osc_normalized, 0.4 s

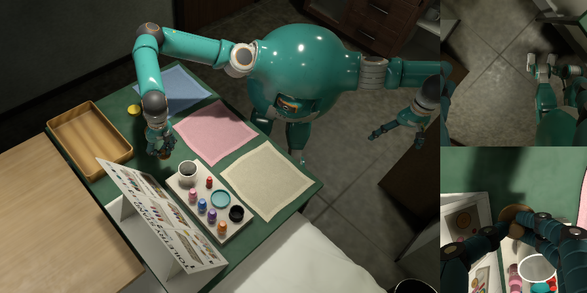R 434 -455 128, 1 0 -100, -76 65 0, 7, tips 0 -12 145, 12 11 146, -12 13 146. L 331 301 223, 0 0 -100, 0 -100 0, 126, tips 0 75 145, 12 -74 147, -12 -74 147. Base. Camera 1049 -225 1057, -58 -3 -81, -13 99 5

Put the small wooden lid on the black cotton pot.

[0.152, 0.361, 0.089, 0.002, -0.002, -0.082, 1.00, 0.000, 0.000, 0.000, 0.000, 0.000, 0.000, 0.000, 0.000, 0.000, 0.000, 0.000, 0.000, 0.000, 0.000, 0.000, -1.00, 0.000, 0.000, 0.000, 0.000, 0.000, 0.000, 0.000, 0.000, 0.000, 0.000, 0.000, 0.000]
